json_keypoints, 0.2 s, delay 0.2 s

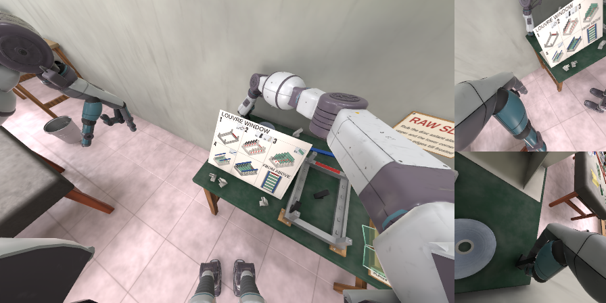R 898 -129 56, 49 -18 -85, -45 78 -42, 0, tips 21 43 152, 24 71 154, 9 55 79. L 446 372 364, -37 20 -91, -80 43 42, 85, tips 22 14 152, 22 -130 153, 9 -54 93. Base. Head 0 54. Camera 116 1 728, 58 0 -81, 0 -100 0
{"right": {"points": [838.5, -107.4, 157.9, 902.1, -136.4, 59.9, 893.1, -120.8, 51.4], "thumb": [21.0, 43.4, 152.4], "index": [24.4, 70.5, 154.1], "middle": [9.0, 55.0, 79.4]}, "left": {"points": [490.4, 347.5, 472.8, 404.0, 394.5, 386.2, 487.9, 348.8, 341.8], "thumb": [21.6, 13.7, 151.8], "index": [21.6, -129.7, 152.7], "middle": [8.6, -54.5, 93.2]}, "base": [0.0, 0.0, 0.000], "head": [0.002, 0.951]}

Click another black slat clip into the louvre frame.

{"right": {"points": [830.9, -107.8, 221.0, 883.2, -154.0, 122.8, 879.2, -136.3, 114.4], "thumb": [24.9, 62.3, 146.4], "index": [27.4, 52.7, 147.1], "middle": [9.0, 55.7, 78.2]}, "left": {"points": [489.7, 346.9, 473.9, 403.5, 393.9, 387.1, 487.4, 348.3, 342.8], "thumb": [21.5, 13.7, 151.8], "index": [21.3, -129.5, 152.4], "middle": [8.3, -54.5, 93.4]}}
